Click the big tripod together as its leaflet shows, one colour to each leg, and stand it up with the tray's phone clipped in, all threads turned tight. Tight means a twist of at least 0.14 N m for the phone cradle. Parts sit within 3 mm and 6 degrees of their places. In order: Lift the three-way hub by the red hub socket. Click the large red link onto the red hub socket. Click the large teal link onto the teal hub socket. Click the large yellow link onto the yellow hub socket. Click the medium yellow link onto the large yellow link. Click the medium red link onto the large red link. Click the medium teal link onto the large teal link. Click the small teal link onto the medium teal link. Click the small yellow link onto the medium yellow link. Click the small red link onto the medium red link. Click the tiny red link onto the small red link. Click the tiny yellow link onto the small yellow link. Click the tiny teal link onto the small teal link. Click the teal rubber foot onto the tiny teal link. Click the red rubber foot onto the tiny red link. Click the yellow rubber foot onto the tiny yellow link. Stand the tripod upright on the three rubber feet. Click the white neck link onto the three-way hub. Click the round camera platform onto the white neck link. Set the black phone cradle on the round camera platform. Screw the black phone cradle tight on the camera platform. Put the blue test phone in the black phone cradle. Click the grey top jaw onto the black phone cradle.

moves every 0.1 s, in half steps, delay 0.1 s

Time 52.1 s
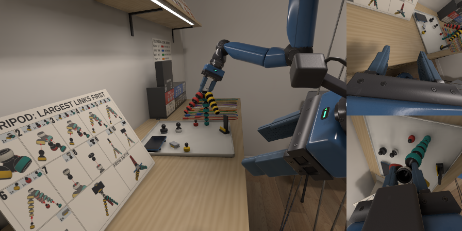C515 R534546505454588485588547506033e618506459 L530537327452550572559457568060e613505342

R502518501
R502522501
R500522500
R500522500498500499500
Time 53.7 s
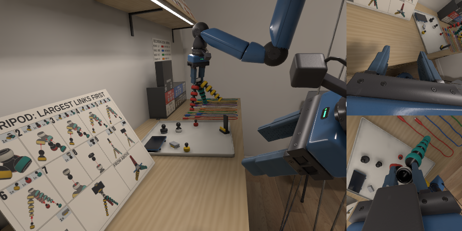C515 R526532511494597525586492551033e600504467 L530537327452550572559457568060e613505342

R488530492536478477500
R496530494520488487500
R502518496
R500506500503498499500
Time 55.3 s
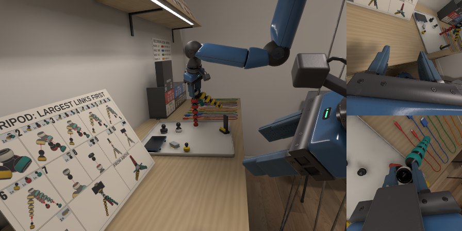C515 R524546509503588547574466558033e599504464 L531537327452550573559457568060e613505342

R502522501
R501522503
hold
R501518503
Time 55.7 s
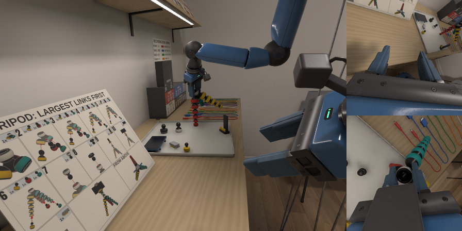C515 R524546509503588548574466558033e599504464 L531537326452550573559457568060e613505342

R502502501
R500482496498498499500
R489470468498490508500
R477466433498480517500
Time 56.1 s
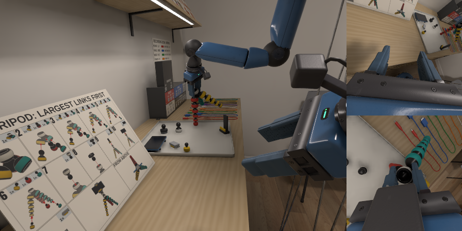C515 R523544508501589547573467560033e599504463 L530538327452550572558457568060e613505342

R473474405498474523500
R470482389495470529500
R470488385493468532500
R470490388490468533500
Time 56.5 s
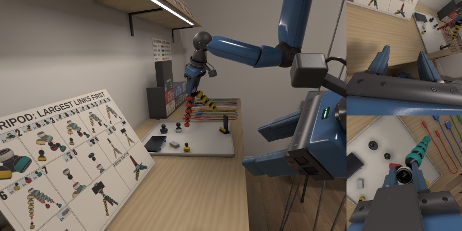C515 R516539483471587540562485577033e611506459 L530537327452550572559456568060e614505342

R470490392488468534500
R473490396486470533500
R476492399483470534500
R476492404481472533500
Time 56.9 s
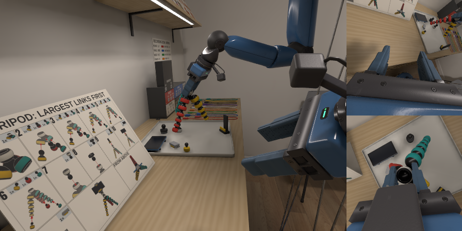C515 R509537460442579521543508590033e621506460 L530537327452550572559457568060e613505342

R478494409481474533500
R477496415480474532500
R476498421478474531500
R477498429477478529500
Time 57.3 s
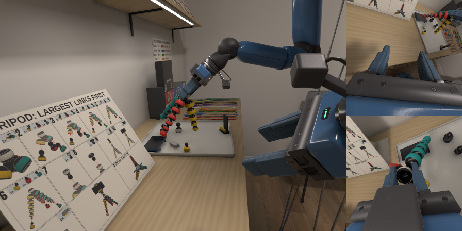C515 R505536443425566500524527593033e626505461 L530537327452550572559456568060e613505342

R483500449482484523500
R490502471488490514500
R495502487
hold
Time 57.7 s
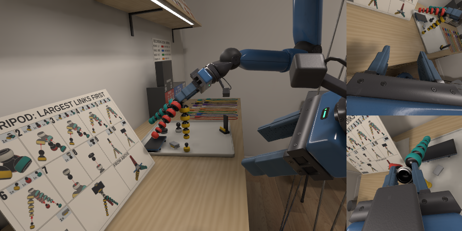C515 R502537433417554485509540591033e628505462 L530537327452550572559457568060e613505342

hold
R501498503499500502500
hold
hold
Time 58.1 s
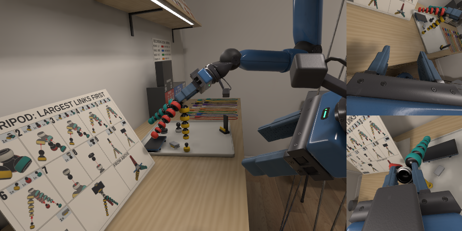C515 R501537433417553485509540591033e628505462 L530537327452550572559456568060e613505342

hold
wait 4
R502512501
R502526501
R502528501
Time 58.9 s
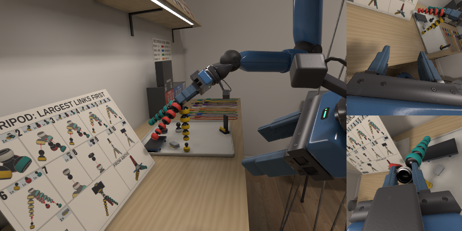C515 R502539434417553485509540591033e628505462 L530537327452550572559457568060e613505342

R503522499
R503518499
R502518501
R502516501
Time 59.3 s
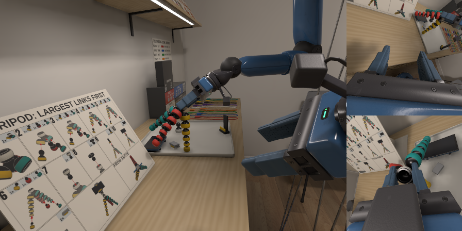C515 R502544433416553485509540591033e628505462 L530537327452550572559457568060e613505342

R502522501
R502522501
hold
hold
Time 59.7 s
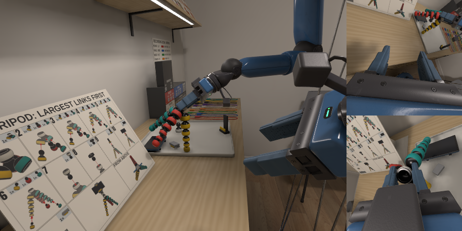C515 R502544433416552485508540591033e628505462 L531537327452550572559457568060e613505342

R502500501
R503478495500498496500
R499454466498496490500
R498442432499492484500
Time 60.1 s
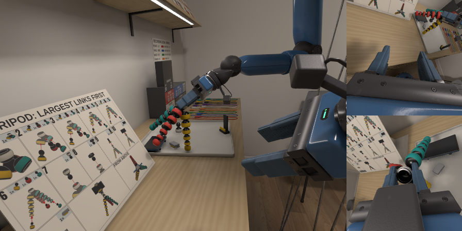C515 R502542432418554484509540591033e628505462 L530538327452550572558456568060e613505342

R498462403500490478500
R495484386502490474500
R492498380502490472500
R493506378505490471500
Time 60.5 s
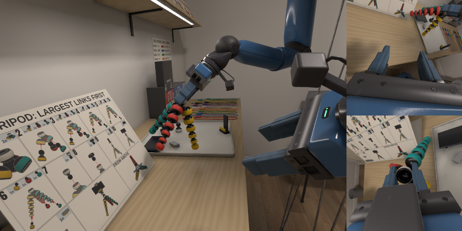C515 R501535410430569479510538592033e615506459 L530537327452550572559457568060e613505342

R493510378506492474500
R494512377508492475500
R497518378510492476500
R497524383511494478500
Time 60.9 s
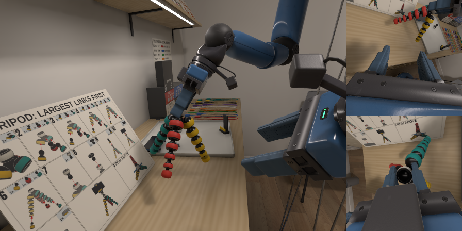C515 R499539383447582480511530595033e596502444 L530537327452550572558457568060e613505342

R498538394509496482500
R498548414507496486500
R500548451504498493500
R500540487501500498500
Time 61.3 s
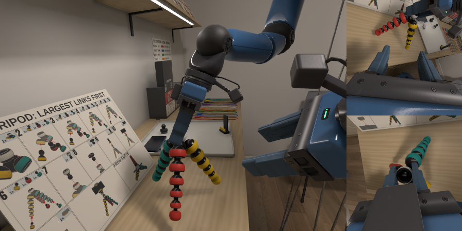C515 R498548362458590485512522597033e582492427 L530538327452550572558456568060e614505342

R503528504
R502512505
R501504503
hold
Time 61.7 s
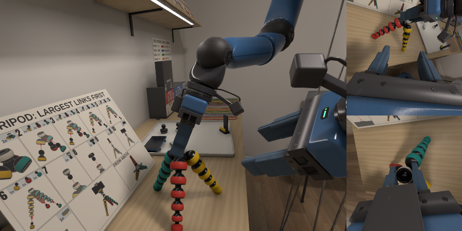C515 R498553362458590485512522597033e580491425 L530537327452550572559457568060e613505342

hold
hold
R499502502500500500517
hold
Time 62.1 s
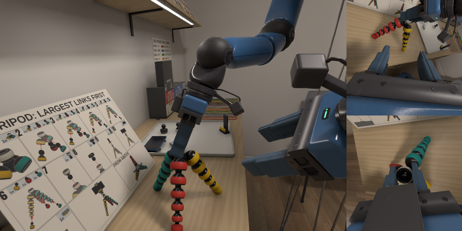C515 R498553362458590485512521597033e580491425 L530537327452550572559456568060e613505342

hold
R500502500
hold
R501504503501500498500
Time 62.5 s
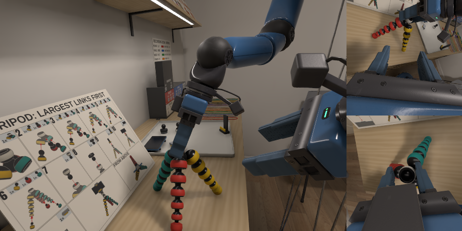C515 R498553361458590485512522597050e580491425 L530537327452550572559457568060e613505342

R501502503
R507480504
R516462512
R524454543504502497500
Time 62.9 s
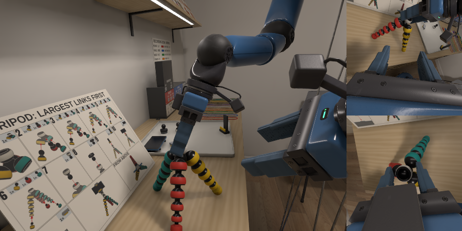C515 R499551362459590485512521597050e581491425 L530538327452550572559456568060e613505342

R524454579509504495500
R515470605511504492500
R506490619512504490500
R499502624512506490500
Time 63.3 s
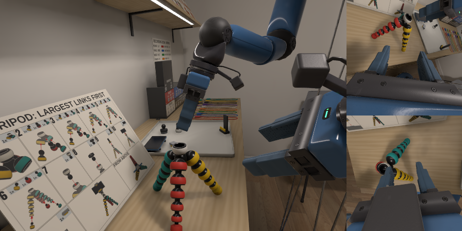C515 R504543381462592491515515598050e587497434 L530537327452550573559457568060e613505342

R497506623510506489497
R498508622511506487500
R500512623511506487500
R498514622509506487500
